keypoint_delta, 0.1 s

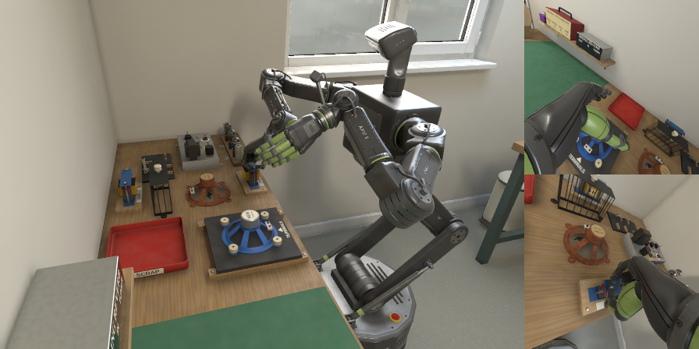R -18 610 1125, 0 100 0, -93 0 37, 0, tips 17 35 105, 20 57 108, 7 44 68, -9 41 60, -22 41 54. L 22 377 835, -77 56 31, 36 -1 93, 96, tips 15 12 123, 21 -106 124, 4 -106 125, -13 -107 122, -28 -104 102. Base. Camera 698, 1 49 87, 100 -2 0

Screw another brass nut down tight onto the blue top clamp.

R501501499506500500494500505t501496501i499505500m500500500r500500500l500500500 L500499501501501499501501499 B500500500
